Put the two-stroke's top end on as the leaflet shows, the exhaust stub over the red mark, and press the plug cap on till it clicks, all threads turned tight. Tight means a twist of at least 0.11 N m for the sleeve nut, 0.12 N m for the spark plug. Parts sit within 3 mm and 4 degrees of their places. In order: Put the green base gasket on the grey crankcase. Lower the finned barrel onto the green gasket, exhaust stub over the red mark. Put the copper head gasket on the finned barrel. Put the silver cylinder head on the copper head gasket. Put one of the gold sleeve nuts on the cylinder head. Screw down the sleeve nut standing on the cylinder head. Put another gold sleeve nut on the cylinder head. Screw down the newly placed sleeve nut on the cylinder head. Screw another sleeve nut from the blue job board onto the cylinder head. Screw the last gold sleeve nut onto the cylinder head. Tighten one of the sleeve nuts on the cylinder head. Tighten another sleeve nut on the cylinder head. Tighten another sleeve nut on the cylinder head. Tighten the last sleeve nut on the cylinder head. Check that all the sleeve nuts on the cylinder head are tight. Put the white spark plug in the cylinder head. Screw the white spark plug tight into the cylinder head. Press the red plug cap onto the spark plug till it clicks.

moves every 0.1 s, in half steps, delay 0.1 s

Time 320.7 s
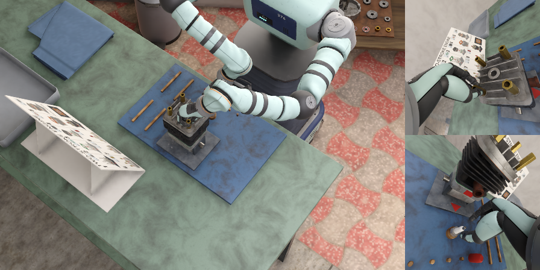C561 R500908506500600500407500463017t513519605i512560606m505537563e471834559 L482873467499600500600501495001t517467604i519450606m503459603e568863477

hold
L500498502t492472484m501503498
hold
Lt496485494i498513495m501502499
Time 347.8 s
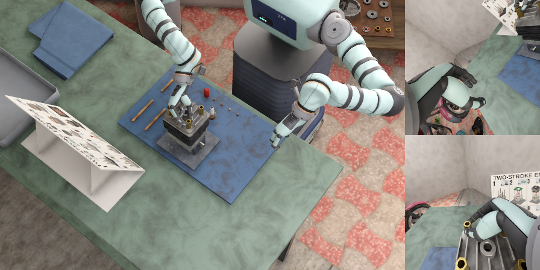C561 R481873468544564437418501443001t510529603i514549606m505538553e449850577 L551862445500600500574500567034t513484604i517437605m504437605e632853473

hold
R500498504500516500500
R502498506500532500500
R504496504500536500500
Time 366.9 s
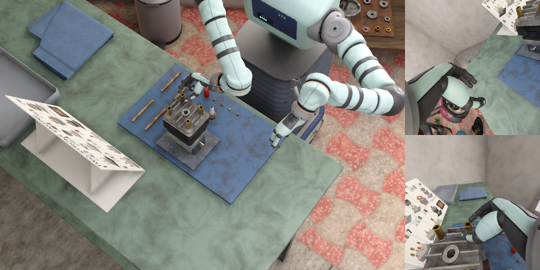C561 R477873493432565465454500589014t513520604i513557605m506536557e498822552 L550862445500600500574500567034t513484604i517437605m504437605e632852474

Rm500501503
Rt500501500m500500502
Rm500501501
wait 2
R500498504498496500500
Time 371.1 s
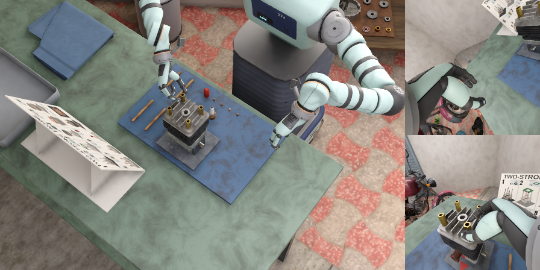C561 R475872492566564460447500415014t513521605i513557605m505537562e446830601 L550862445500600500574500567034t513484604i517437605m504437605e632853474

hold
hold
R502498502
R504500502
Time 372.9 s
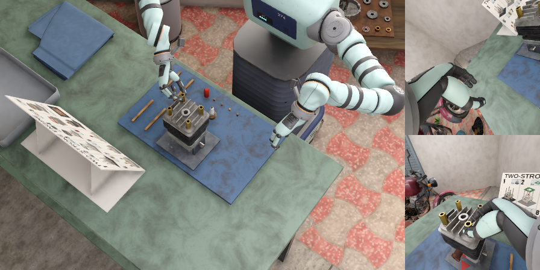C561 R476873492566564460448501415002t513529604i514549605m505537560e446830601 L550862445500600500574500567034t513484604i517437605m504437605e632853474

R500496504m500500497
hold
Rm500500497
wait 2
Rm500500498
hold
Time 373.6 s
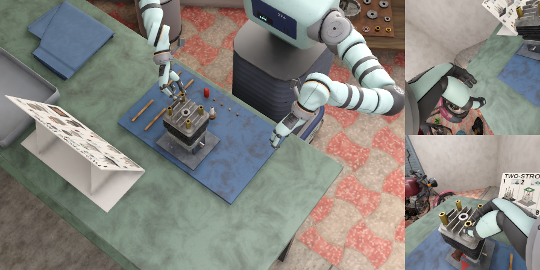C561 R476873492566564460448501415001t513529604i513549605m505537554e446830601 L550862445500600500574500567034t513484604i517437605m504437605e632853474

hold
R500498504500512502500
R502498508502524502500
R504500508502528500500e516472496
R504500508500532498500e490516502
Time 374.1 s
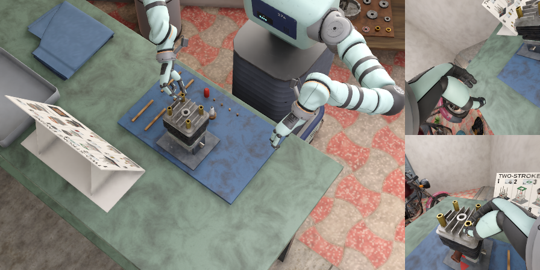C561 R476873492560565453438501421001t512530604i513550605m505537554e450822601 L551862445500600500574500567034t513484604i517437605m504437605e632852474

R502498508498536500500
R502496506498538500500
R504498506500538500500
R504498506500536500500
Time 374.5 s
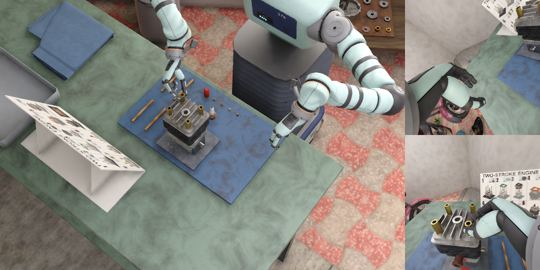C561 R476873493544564437417501444001t512530604i514550605m505537554e448825599 L550862445500600500574500567034t513484604i517437605m504437605e632852474

R504496506500536500500e518482470
R502496506500536500500
R504498506500536500500e530474460
R504498506500536500500
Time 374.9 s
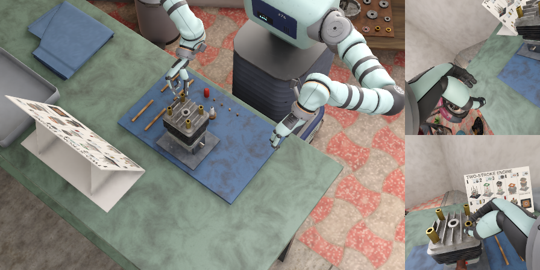C561 R476873493525564427405501468001t512530604i514550605m505537554e453820592 L550862445500600500574500567034t513484604i517437605m504437605e632852474

R502498506500536500500
R502498504500538502500
R502496504500530502500t507529485m500501499
R500496506500514500500
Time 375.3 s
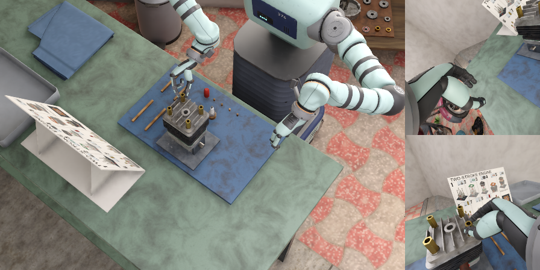C561 R477873493505564423400500494001t511530604i514550605m505538554e461816584 L551862445500600500574500567034t513484604i517437605m504437605e632852474

hold
hold
hold
hold
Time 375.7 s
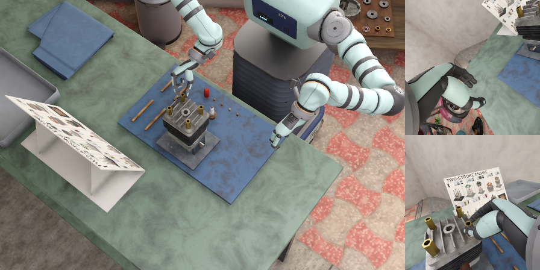C561 R477873493504564423400500495001t512530604i514550605m505538553e461816584 L550862445500600500574500567034t513484604i517437605m504437605e632852474

R500496504500516500500
R502496504500530500500
R502496504500536500500
R502498504500536500500
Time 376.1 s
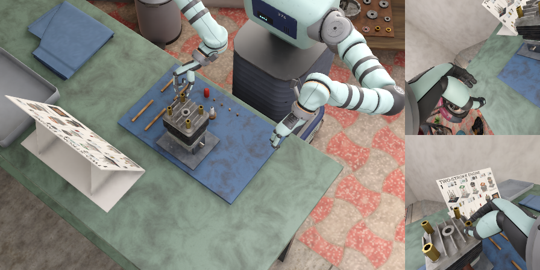C561 R477873493493564423400500510001t512530604i514550605m505538553e465814580 L551862445500600500574500567034t513484604i517437605m504437605e632852474

R502498504500536500500
R502496504500534500500
R502496502500534500500
R502498502500536500500
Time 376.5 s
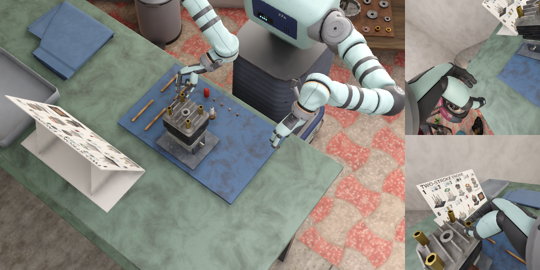C561 R477873493473564428407501536001t511530604i514550605m505538553e474813571 L551862445500600500574500567034t513484604i517437605m504437605e632852474

R502498502500536500500
R502498502500536502500t510529485i506471483
R500498502500534502500
R500498504500532500500
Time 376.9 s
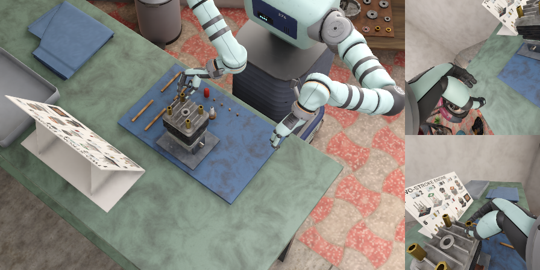C561 R477873492454564438420500559001t511530604i514550605m505538553e484813564 L551862445500600500574500567034t513484604i517437605m504437605e632852474

R500498504500520500500
R498498504500508500500
hold
hold
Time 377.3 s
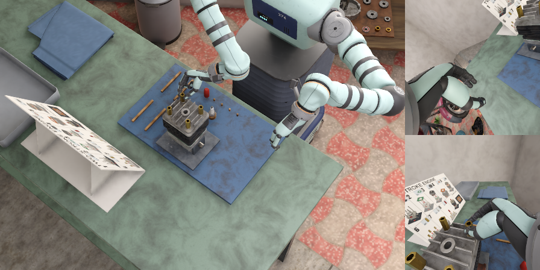C561 R477873492447564444427500569001t511530604i514550605m505538553e489815560 L550862445500600500574500567034t513484604i517437605m504437605e632852474

hold
hold
hold
R500496504500510500500
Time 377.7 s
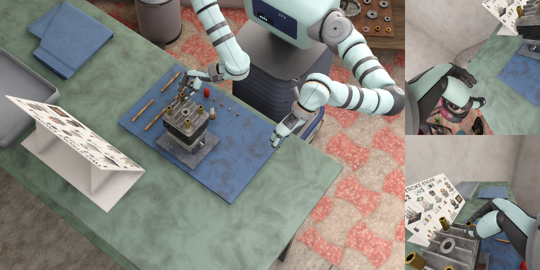C561 R477873492447564444427500569001t511530604i513550605m505538553e489815560 L551862445500600500574500567034t513484604i517437605m504437605e632852474

R500496502500520500500
R500498502500522500500
R500498504500520500500
R500496504500514500500t511529485i506471484
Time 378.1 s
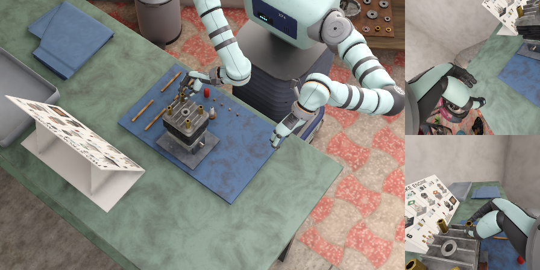C561 R477873492441564452437500578002t511530604i513550605m505538553e492816557 L551862445500600500574500567034t513484604i517437605m504437605e632852474

hold
Rt503526486
Rt500525487
R504494506
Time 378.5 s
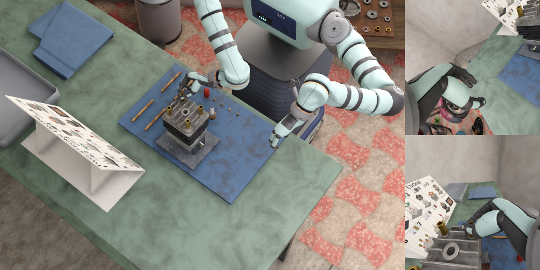C561 R476873492438564455441500581000t520533603i514546604m505538553e494817556 L550862445500600500574500567034t513484604i517437605m504437605e632852474

hold
hold
hold
Rt499522489i505479488
Rt499510496i501491496
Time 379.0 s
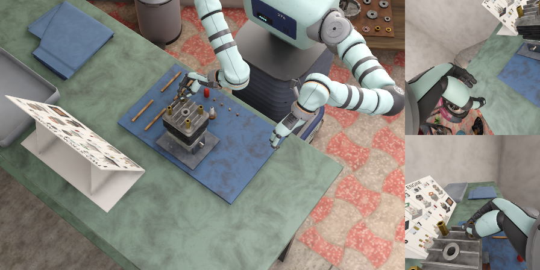C561 R475873492438564455441500581000t519533603i514546604m505538553e494818556 L550862445500600500574500567034t513484604i517437605m504437605e632852474

Rt500499500i500501500
hold
Rt500499500i500501500
R502496504500500500500t500499500i500501500
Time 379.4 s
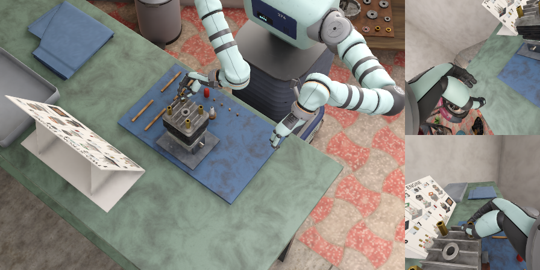C561 R476873492438564455441500581001t520530604i514549605m505538553e494817556 L550862445500600500574500567034t513484604i517437605m504437605e632852474

Rt500496500i500503500
Rt496492500i499508500m500501503
Rt494491500i499509500m500499506
Rt494495500i499506500m500498507
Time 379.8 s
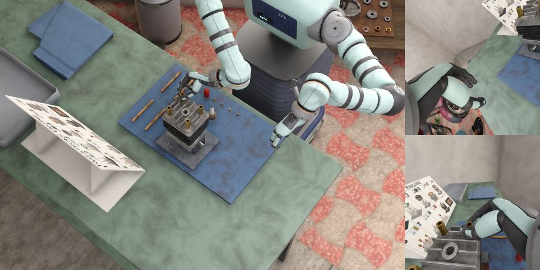C561 R476873492438564455441500581009t518524604i513554605m505539554e495818556 L551862445500600500574500567034t513484604i517437605m504437605e632852474

Ri500502500m500499504
Rm500500502
Rm500500502
Rm500500502
hold
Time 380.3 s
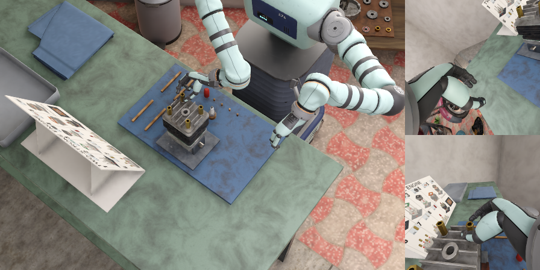C561 R476873492438564455441500581014t513521604i513558605m505537561e494818556 L550862445500600500574500567034t513484604i517437605m504437605e632852474

Rm500500501
Rm500500501
hold
R498496504498498500500
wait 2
R500480504
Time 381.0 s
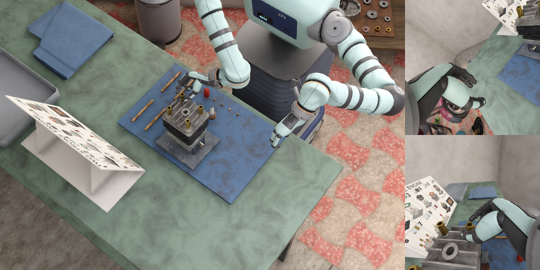C561 R476873492439564454440500580014t513521604i513558605m505537562e494817556 L550862445500600500574500567034t513484604i517437605m504437605e632852474

R502464504
R500460502500490500500
R494464500500478500500
R490478496500470500500
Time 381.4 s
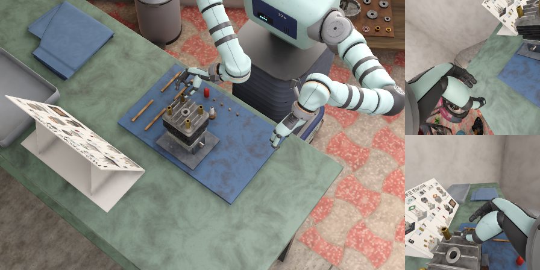C561 R476866492441564451436500577014t513521604i513558605m505537562e494814558 L551862445500600500574500567034t513484604i517437605m504437605e632852474

R488490494500466500500
R488498494500464500500
R488498494500464500500
R488496494500464500500
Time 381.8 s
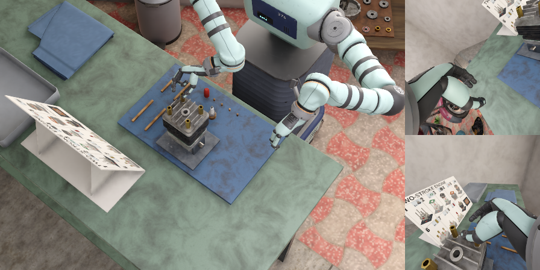C561 R474865489456564437418500557014t513521604i513558605m505537562e486811565 L550862445500600500574500567034t513484604i517437605m504437605e632852474

R488496494498464500500
R486498494498464500500
R486498492500464500500
R486496492500464500500
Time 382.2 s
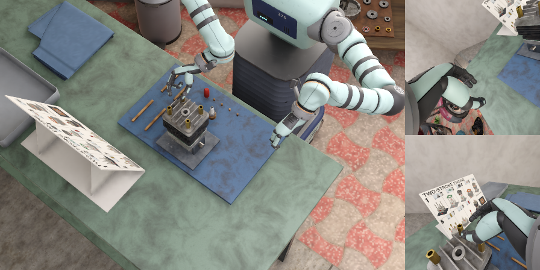C561 R472865486478564427404500529014t513521604i513558605m505537562e474811573 L550862445500600500574500567034t513484604i517437605m504437605e632852474

R486496492500464500500
R486498492500464500500
R488498492500464500500
R488496492498464500500
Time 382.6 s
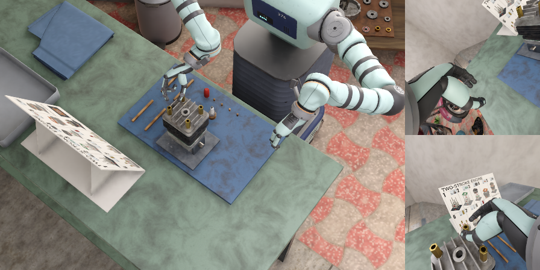C561 R470865484496564424400500505014t513521604i513558605m505537562e466814579 L550862445500600500574500567034t513484604i517437605m504437605e632852474

R486496492498464500500
R486496492500464500500
R486498492500462500500
R488500492500462498500
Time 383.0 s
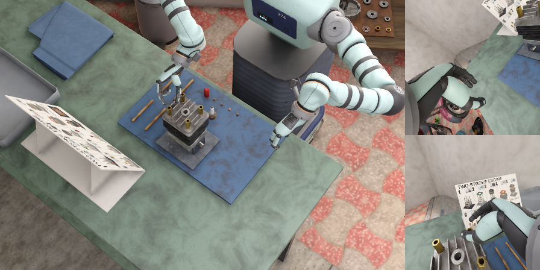C561 R467865481520564426404500474014t513521604i513558605m505537562e456820587 L550862445500600500574500567034t513484604i517437605m504437605e632852474

R490502494500464498500
R492504498498464500500
R494510500498464500500
R498514502500464500500
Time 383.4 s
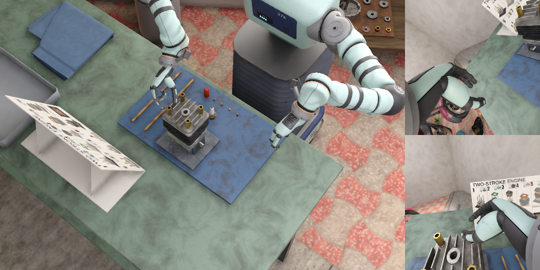C561 R466866480538564433413500451014t513521604i513558605m505537562e451825591 L550862445500600500574500567034t513484604i517437605m504437605e632852474

R498512502500466500500
R498510500500472500500
R498510502500478498500
R500514502498486498500
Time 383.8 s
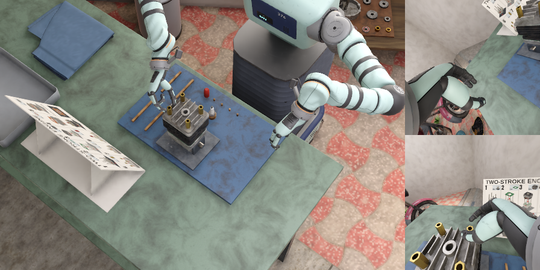C561 R466870480552565444427500432014t513521604i513558605m505537562e449828593 L550862445500600500574500567034t513484604i517437605m504437605e632852474

R500516502
R502512504
hold
hold
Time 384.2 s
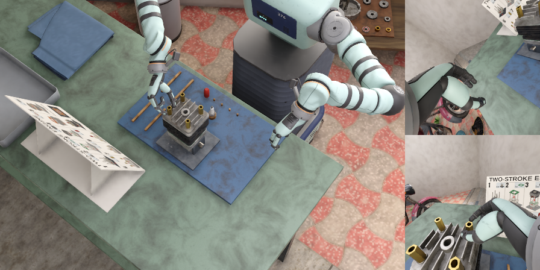C561 R466873480555564446430500429014t513521604i513558605m505537562e448831593 L550862445500600500574500567034t513484604i517437605m504437605e632852474

hold
R500496504t500503500i500497500
R498496506
R498498506t500503500i500497500
R498498506t500503500i500497500
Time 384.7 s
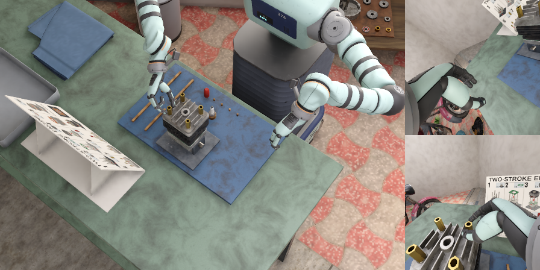C561 R466873480555564446430500429010t513524604i513556605m505537562e448831593 L550862445500600500574500567034t513484604i517437605m504437605e632852474

Ri500497500
Rt500503500i500497500
Ri500497500
Rt499503500i500497500
Ri500496500
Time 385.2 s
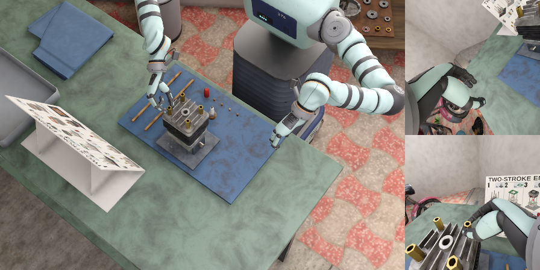C561 R465873481555564446430500429004t513527604i513551605m505537562e448831593 L550862445500600500574500567034t513484604i517437605m504437605e632852474

Rt500499500i500499500
Rt501510497i502490497m500500499
Rt503522491i504479490m500500497
Rt504529486i506472485
Ri505474485m500500497
Rt503529486i505473485m500500497
hold
R502498506502508500500m500500497
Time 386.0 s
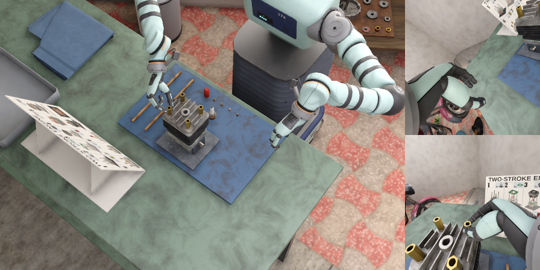C561 R465873480555564446430500429001t513529604i514549605m506537557e448831593 L550862445500600500574500567034t513484604i517437605m504437605e632852474

R504498506502522500500
R504498506500532502500
R504498506498536502500t504528486m500500498e508494486
R504498506500536500500
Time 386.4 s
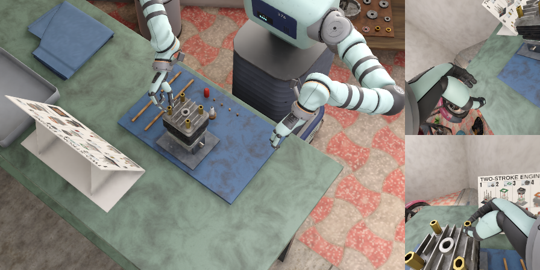C561 R466873481541564436416500446001t513529604i514549605m506537555e449829592 L550862445500600500574500567034t513484604i517437605m504437605e632852474

R504498506500534500500
R504496504500534500500m500501498
R506498504500536500500
R504498506500536500500
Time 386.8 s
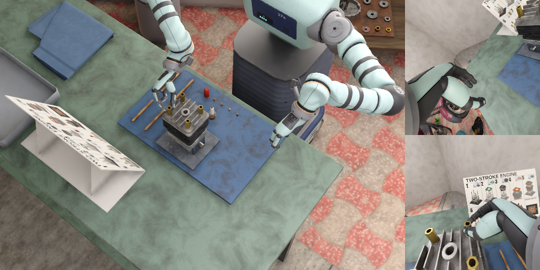C561 R466873481523564427405500470001t513529604i514549605m506538553e452826587 L550862445500600500574500567034t513484604i517437605m504437605e632852474

R504498504500534500500
R504496504500534500500
R504496504500536500500
R504496504500536500500
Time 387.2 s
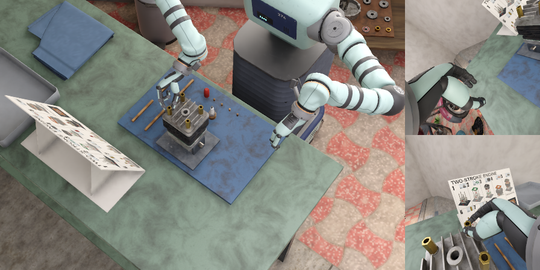C561 R466873481503564423400500497002t513529604i514549605m506538552e459822579 L550862445500600500574500567034t513484604i517437605m504437605e632852474

R504498504500536500500
R504498504500536500500
R504496502500534500500
R504496502500534500500
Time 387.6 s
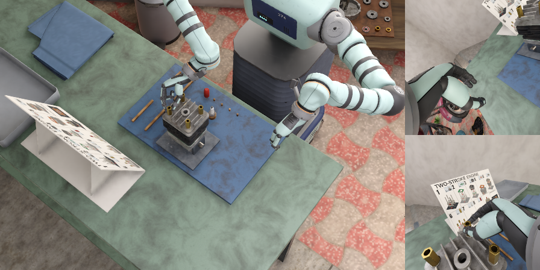C561 R466873481482564425403500524002t513529604i514549605m506538552e468820570 L551862445500600500574500567034t513484604i517437605m504437605e632852474

R504496502500534500500
R504496502500536500500
R502498502500536500500
R502498502500526502500
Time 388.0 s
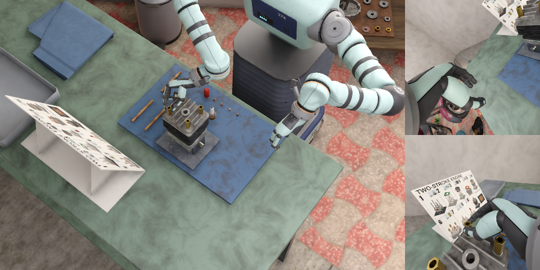C561 R467873481465564432411501546002t513529604i514549605m506538552e476820564 L550862445500600500574500567034t513484604i517437605m504437605e632852474

R502496504500512502500t506528486
hold
hold
hold
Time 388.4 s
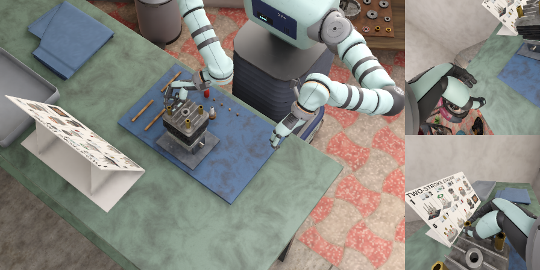C561 R467873481458564435416500554002t514529604i514549605m506538552e480820561 L550862445500600500574500567034t513484604i517437605m504437605e632852474

Rt502515494i502485494
Rt499500500i500499500
Rt500499500i500501500
Rt500499500i500501500
Rt500499500i500502500
Rt500498500i500502500
Rt500494500i500506500m500499504
Ri499505500m500498506
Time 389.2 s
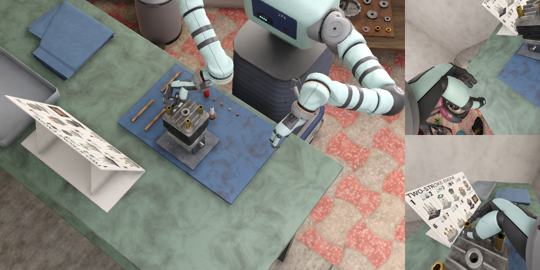C561 R467873481458564435416500554006t513526604i514553605m506538552e480820561 L550862445500600500574500567034t513484604i517437605m504437605e632852474

Rm500498506
Rm500500505
Rm500501504
hold
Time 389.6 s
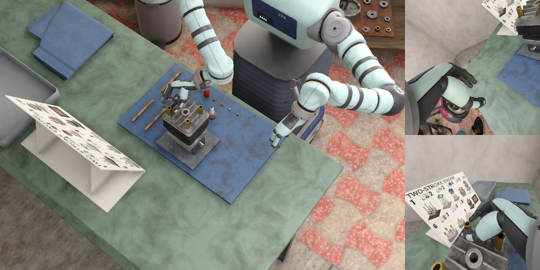C561 R467873481458564435416500554013t513521604i513558605m506536560e480820561 L550862445500600500574500567034t513484604i517437605m504437605e632852474

hold
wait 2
Rm500500501
R498498504500498500500
R498498504500492500500
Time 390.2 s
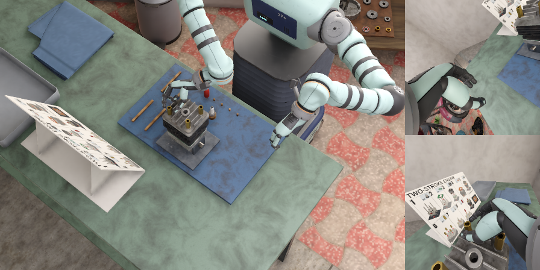C561 R467873481458564435416500554014t513521604i513558605m506537562e480820561 L550862445500600500574500567034t513484604i517437605m504437605e632852474

R498496504500484498500
R498496504500476498500
R496496504500472500500
R494498504500468500500
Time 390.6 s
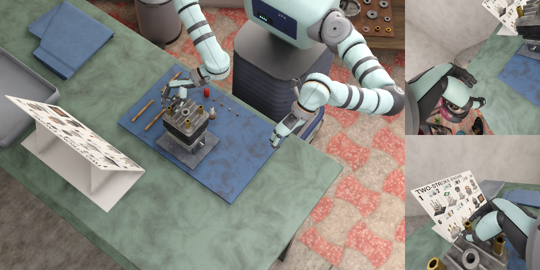C561 R467873481469564430409500541014t513521604i513558605m506537562e476820564 L550862445500600500574500567034t513484604i517437605m504437605e632852474

R494498504500466500500
R496498504500466500500
R496496504500466500500
R494496504500464500500
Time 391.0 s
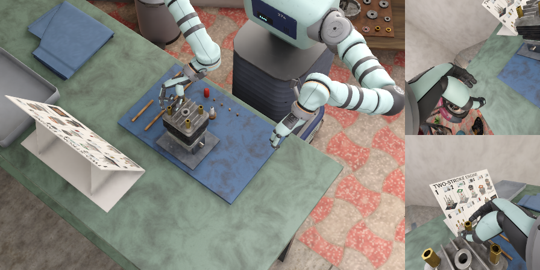C561 R466873481490565424401500513014t513521604i513558605m506537562e465820573 L550862445500600500574500567034t513484604i517437605m504437605e632852474

R494496504500464500500
R496496504498466500500
R496498504498466498500
R496496502500466498500
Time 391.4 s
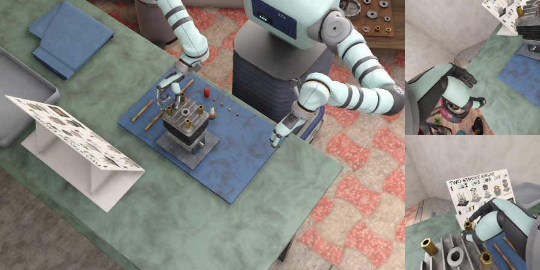C561 R466873481508564424401500490014t513521604i513558605m506537562e458823580 L550862445500600500574500567034t513484604i517437605m504437605e632852474

R494496502500466500500
R494498502500466500500
R496496502500470500500
R496496502498474500500
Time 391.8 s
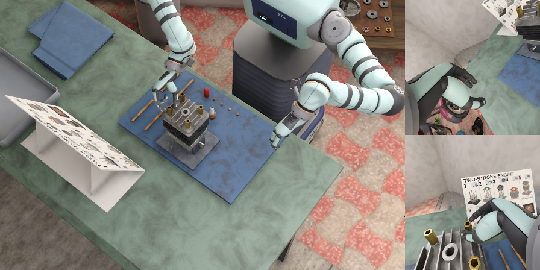C561 R466873481527565429407500465014t513521604i513558605m506537562e452827587 L550862445500600500574500567034t513484604i517437605m504437605e632852474

R498496502498480498500
R498496504500486498500
R500498504500492500500
R500498502
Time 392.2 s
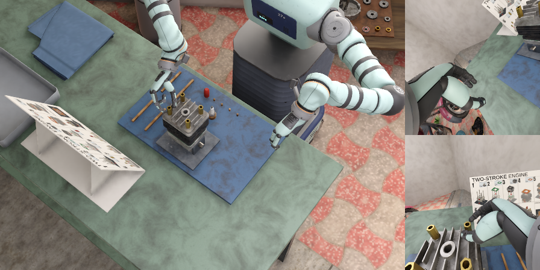C561 R465873481537564433413500452014t513521604i513558605m506537562e449829591 L550862445500600500574500567034t513484604i517437605m504437605e632852474

hold
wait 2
Rt500504500i500495500
hold
R502498504i500495500
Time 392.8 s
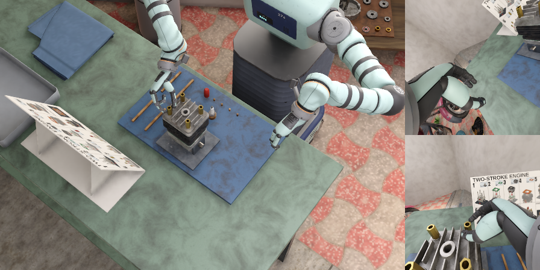C561 R465873481537564433413500452011t513522604i513556605m506537562e449829591 L550862445500600500574500567034t513484604i517437605m504437605e632852474

Rt500503500i501495500
Rt500503500i501495500
Ri501495500
Rt500503501i500500499
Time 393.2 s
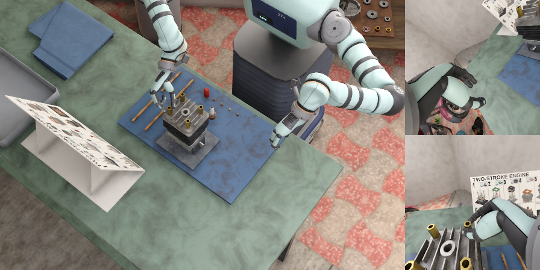C561 R466873481537564433412500452005t513526604i513551606m506537562e449830591 L550862445500600500574500567034t513484604i517437605m504437605e632852474

Rt499500500i500497499
Rt501511496i502486495m500500499
Rt502522490i504475489m500500497
Rt504529486i507469483
Ri506470483m500500497
